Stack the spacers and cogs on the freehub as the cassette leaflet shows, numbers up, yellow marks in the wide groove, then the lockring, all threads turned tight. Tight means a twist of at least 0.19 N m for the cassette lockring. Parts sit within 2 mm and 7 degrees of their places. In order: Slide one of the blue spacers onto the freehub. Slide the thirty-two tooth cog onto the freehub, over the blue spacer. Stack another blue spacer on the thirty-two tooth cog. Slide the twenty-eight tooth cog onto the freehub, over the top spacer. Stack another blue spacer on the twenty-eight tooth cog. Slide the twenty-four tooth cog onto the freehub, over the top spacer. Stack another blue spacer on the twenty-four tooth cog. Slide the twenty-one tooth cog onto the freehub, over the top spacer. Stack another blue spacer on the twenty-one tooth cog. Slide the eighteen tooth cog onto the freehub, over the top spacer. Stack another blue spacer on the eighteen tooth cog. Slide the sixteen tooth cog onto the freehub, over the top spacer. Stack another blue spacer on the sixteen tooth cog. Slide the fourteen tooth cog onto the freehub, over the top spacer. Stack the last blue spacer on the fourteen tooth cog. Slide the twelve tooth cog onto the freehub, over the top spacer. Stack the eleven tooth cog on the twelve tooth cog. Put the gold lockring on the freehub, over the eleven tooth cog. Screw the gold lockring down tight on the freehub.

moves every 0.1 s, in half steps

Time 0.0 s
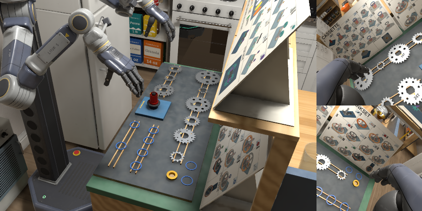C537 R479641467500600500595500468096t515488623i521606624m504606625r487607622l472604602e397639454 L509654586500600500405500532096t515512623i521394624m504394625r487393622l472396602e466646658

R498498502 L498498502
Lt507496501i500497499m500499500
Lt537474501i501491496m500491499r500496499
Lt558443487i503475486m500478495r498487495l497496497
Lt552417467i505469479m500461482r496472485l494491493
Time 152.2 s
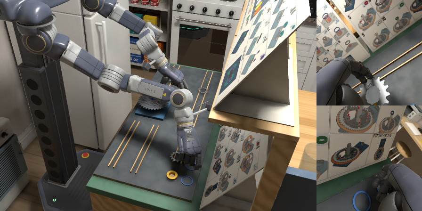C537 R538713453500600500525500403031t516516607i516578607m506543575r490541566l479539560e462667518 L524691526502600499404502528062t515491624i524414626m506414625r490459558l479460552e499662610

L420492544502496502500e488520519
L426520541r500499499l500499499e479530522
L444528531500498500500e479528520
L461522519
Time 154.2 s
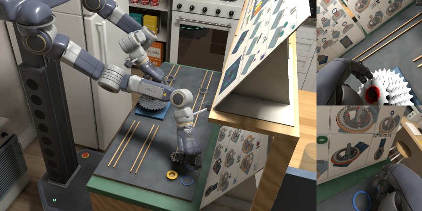C537 R538713453500600500525500403031t516516607i516578607m506543575r490541566l479539560e462667518 L504696537497600499403498525062t515491624i524414626m506414625r490458556l478458551e492671617

L496500499499498494500
L498500500499500496500
hold
hold
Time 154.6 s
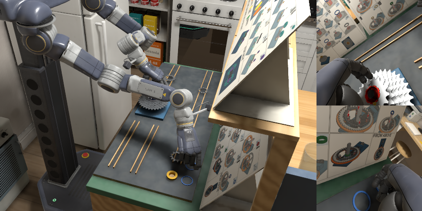C537 R538713453500600500525500403031t516516607i516578607m506543575r490541566l479539560e462667518 L504696536500600498403500524062t515491624i524414626m506414625r490458556l478458551e492671617

R498512502 L498500502
R500524500 L498502502t500491500i499504500m500507500r500499499
R498528500 L498504500t500492500m500506500
R498524500 L498504500
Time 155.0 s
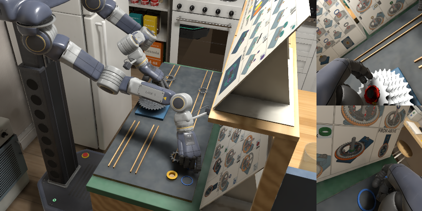C537 R539718453500600500525500403031t516516607i516578607m506543575r490541566l479539560e462668517 L504697536500600498403500524063t515492624i524414625m506414626r490457556l478458551e492671617

R496516501 L498502502t500492500i499503500
R496506501 L498502502r499500500
Lm501505499
Lt500493500r500500501
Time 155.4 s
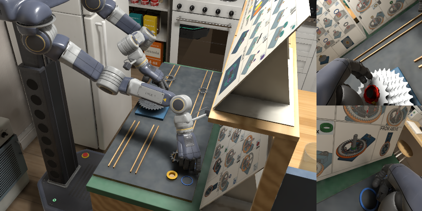C537 R539719453500600500525500403030t516516607i516578607m506543575r490541566l479539560e462668516 L504698537500600498403501524063t515491624i523413625m506414626r490457556l478458551e492672617

Rt500503499i500496500 Lt500495500i500502500m500504499
Rt500505499i500495500 Lt500498500i500501500m500502500r501500500
Lt500501500i500499500m499499500r500500499
R498502502500498500500t501504500i501495500 Lt500502500i500498500m500498500
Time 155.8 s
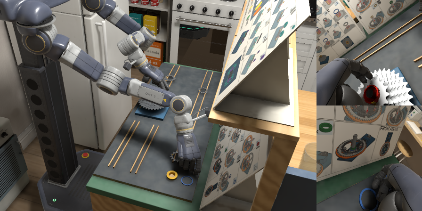C537 R539720452500600500525500403025t516520606i516575607m506543575r490541566l479539560e462668516 L504698536500600498403500524064t515492624i523413625m506413626r490457556l478458551e492672617

Lt500503500i500496500m500497500
Ri501495501 Lt500504500i500496500m500496500
Rt500498500i500500501 Lt500504500i500498500m500497500r500501503l500501501
Rt499500500i500498500m500500498r500500499l500501499 Lr500501504l501502505
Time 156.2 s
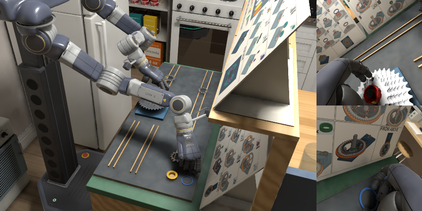C537 R539719452501600500526500403023t517521606i517573608m506543575r490541566l479539560e461668516 L504698537500600498403500524073t515497624i524409625m506409626r490458557l478459551e492672617

R498500504t499502499i500497499m500500497r500500497l501500497 L498496500r500502507l500502504
R496488503m500500497 L498482502r500501506l501502504
R495474507500498500500t501504499i501495499m500500497r500500497l501501497e504494513 L499466506t500501500i500499500m500499500l500501505e514484498
R486468528500492500500m500500497r500500497l501500497e492504531 L505470523500502498500r500500503e510486517
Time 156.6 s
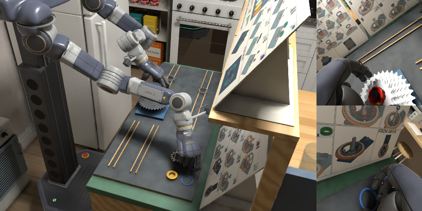C537 R538716454500600500527500404022t516521606i517572607m506544571r490541563l479539556e462668518 L504693537500600498403501525074t515498624i524409625m506409625r490460564l478461557e493670617

R477468554500482500500m500500497e476522547 L513484544t500501500e498496544
R468468575500474500500t500504499m500500497r500500497l500500498 L521502569500502500500r500500502e480508576
R463466588500470500500m500500497r500500497l500501498 L527518588e463512600
R460468594500470500500 L530526595500504500500e450510609
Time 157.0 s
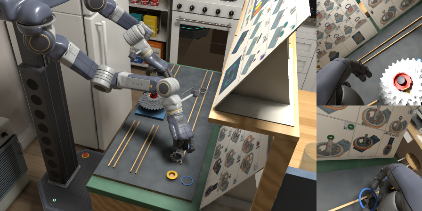C537 R531709471501600500546500411022t517521607i517572607m506544567r491540559l479540553e452675530 L510695554501600498403501526075t515498624i524408625m506408625r490460566l478461559e489671632

R460468594500468502500m500500497r499501498 L530526595l501500500e440504605
R462468592500468502500m500501498l500501499 L530526595502502500500e435496599
R462468592502468500500 L532526593502502500500e432488592
R460470592502468500500 L532524593502502498500e431482586
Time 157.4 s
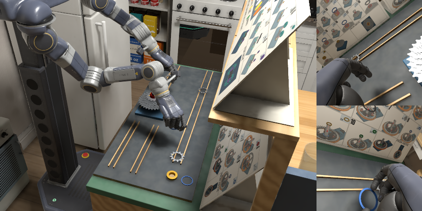C537 R523702491501600500566499425023t517521607i517572607m506545565r490541558l479541552e439682538 L517701575500600499404501529075t515498624i524408625m506408625r490460566l479461559e474670655

R462470592502468502500r500501499 L530524595500502498500e430476578
R462468592502468502500 L531526593500502500500
R460470592502468500500 L529524588502502500500
R460472592500468500500 L521518569
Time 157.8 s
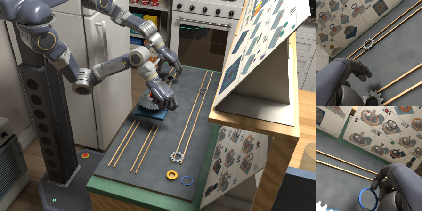C537 R514696512501600500582499443023t517521607i517572607m506545565r490542557l479541552e429686541 L524706595501600500405501530075t515498624i524408625m506408625r490460566l479461559e459665670

R462476594500468502500 L514512546500502498500
R462492592502468502500 L507504521
R463506588502470500500
R469512569502476500500
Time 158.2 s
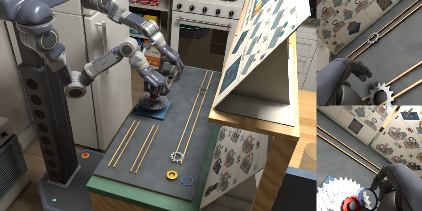C537 R506695532501600500593499464023t517521607i517572607m506545565r490542557l479541552e419690539 L525708599501600499405501531075t515498624i524408625m506408625r490460566l479461559e455663673

R478514546502484502500
R489508523502492502500
hold
hold
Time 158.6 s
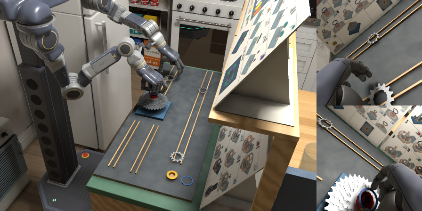C537 R504696536500600500595500469023t517521607i517572607m506545565r490542557l479541552e416691538 L525708599501600499405502531075t515498624i524408625m506408625r490460566l479461559e455663673

hold
hold
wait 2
R497498496 L496498498
hold
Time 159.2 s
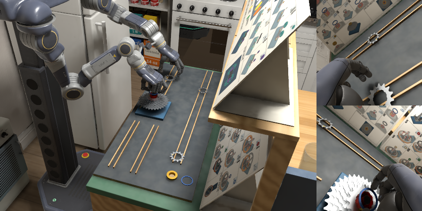C537 R504696536500600500595500469023t517521607i517572607m506545565r490542557l479541552e417691538 L525708599501600499405502531075t515498624i524408625m506408625r490460566l479461559e455663673

hold
hold
R500504498503500508500
R502510498506500515500
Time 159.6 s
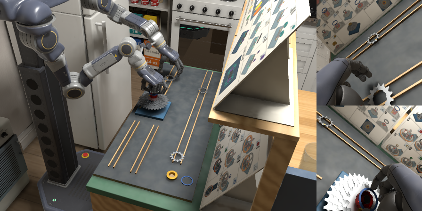C537 R504697536495600502595505469023t517521607i517572607m506545565r490542557l479541552e418690539 L525708599501600499405502531075t515498624i524408625m506408625r490460566l479461559e455663673

R502510498505500511500
R500506498
R496502499
R494500499500500500500
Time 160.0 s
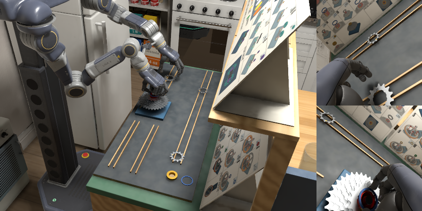C537 R504698536492600503595509469023t517521607i517572607m506545565r490542557l479541552e420689540 L525708599501600499405502531075t515498624i524408625m506408625r490460566l479461559e455663673

R494500499
hold
R496500499499500496500
R496500499497500492500
